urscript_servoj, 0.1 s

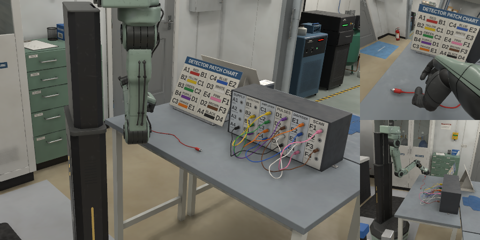R joints -82 6 109 -26 -79 71, 224 539 65, -10 38 -92, 96 27 0, 13, tips 23 34 129, 23 79 130, 8 52 90, -13 48 80. Torso joints 708. Base. Camera -266 -1411 831, 32 87 -37, 95 -32 4
servoj([-1.4337, 0.0981, 1.8984, -0.4488, -1.3866, 1.2346])
rq_move(226)
set_thumb([0.023, 0.034, 0.129])
set_index([0.023, 0.079, 0.130])
set_middle([0.008, 0.052, 0.090])
set_ring([-0.013, 0.048, 0.080])
set_torso([0.708])
set_base([0.000, 0.000, 0.0000])

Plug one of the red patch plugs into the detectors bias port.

servoj([-1.4502, 0.1129, 1.8319, -0.3985, -1.3006, 1.1852])
set_thumb([0.023, 0.033, 0.129])
set_index([0.024, 0.079, 0.130])
